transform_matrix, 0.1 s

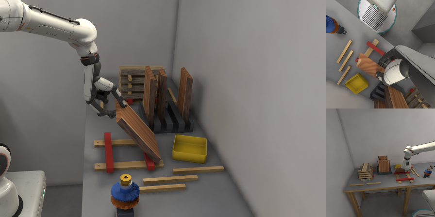R 449 311 217, 82 -1 -58, -58 1 -82, 18, tips 23 58 174, 33 97 177, 9 97 176, -14 61 80, -31 60 72. Base. Camera 355 -755 741, 21 87 -44, 98 -20 8
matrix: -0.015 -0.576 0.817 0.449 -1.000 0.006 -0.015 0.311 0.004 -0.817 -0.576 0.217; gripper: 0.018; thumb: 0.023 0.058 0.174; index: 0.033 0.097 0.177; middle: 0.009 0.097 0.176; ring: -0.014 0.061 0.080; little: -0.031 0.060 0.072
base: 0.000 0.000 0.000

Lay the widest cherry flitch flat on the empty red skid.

matrix: -0.015 -0.533 0.846 0.435 -1.000 0.004 -0.014 0.312 0.004 -0.846 -0.533 0.196; gripper: 0.003; thumb: 0.025 0.087 0.159; index: 0.032 0.082 0.173; middle: 0.008 0.084 0.172; ring: -0.014 0.061 0.079
